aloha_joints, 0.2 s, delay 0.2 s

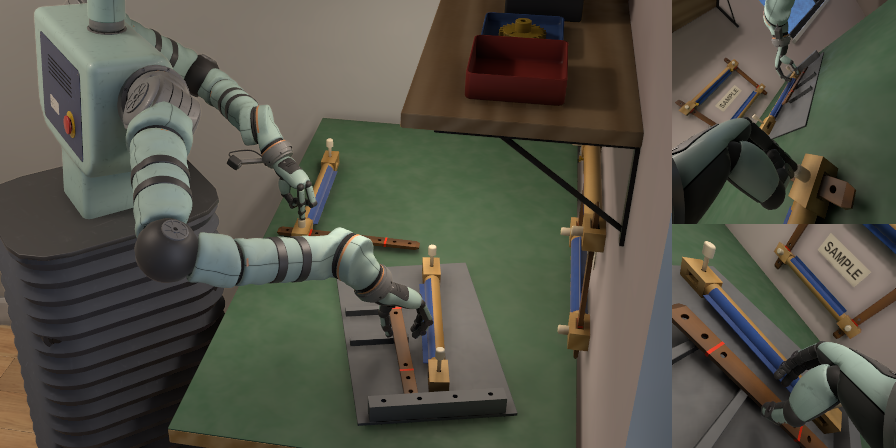R joints -40 66 24 110 67 -47 46, 293 -568 50, 4 8 -100, 90 -44 0, 30, tips 12 18 105, 20 60 105, 6 61 105. L joints 58 18 -75 106 45 -53 42, 323 -167 58, 7 -25 -97, -24 93 -26, 0, tips 18 -37 68, 15 -39 104, 5 -37 63. Torso joints 260. Base. Camera -465 -1657 1084, 43 73 -53, 86 -51 -1
[1.014, 0.316, -1.317, 1.851, 0.792, -0.918, 0.733, 0.00, 0.018, -0.037, 0.068, 0.015, -0.039, 0.104, 0.005, -0.037, 0.063, -0.699, 1.154, 0.423, 1.923, 1.175, -0.819, 0.806, 0.37, 0.012, 0.018, 0.105, 0.020, 0.060, 0.105, 0.006, 0.061, 0.105, 0.260, 0.000, 0.000, 0.000]

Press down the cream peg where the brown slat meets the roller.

[1.017, 0.364, -1.276, 1.910, 0.809, -0.979, 0.790, 0.00, 0.018, -0.038, 0.068, 0.015, -0.040, 0.104, 0.005, -0.036, 0.063, -0.662, 1.128, 0.373, 1.896, 1.136, -0.799, 0.793, 0.35, 0.012, 0.020, 0.105, 0.020, 0.059, 0.105, 0.006, 0.059, 0.105, 0.261, 0.000, 0.000, 0.000]
